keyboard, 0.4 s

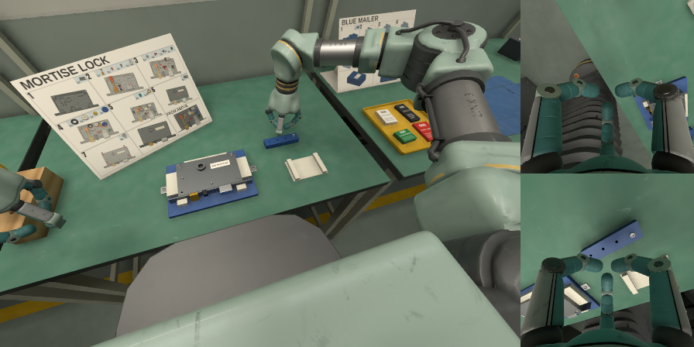R 70 463 497, -1 100 1, 73 1 -68, 15, tips 0 -16 133, 13 7 133, -13 7 133. L -407 367 140, 0 100 0, -33 0 94, 25, tips 0 21 132, 18 -10 133, -18 -10 133. Base. Camera 537, 0 82 57, 100 0 0

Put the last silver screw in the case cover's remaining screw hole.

R> d19 f35 w8 x1 L> d1
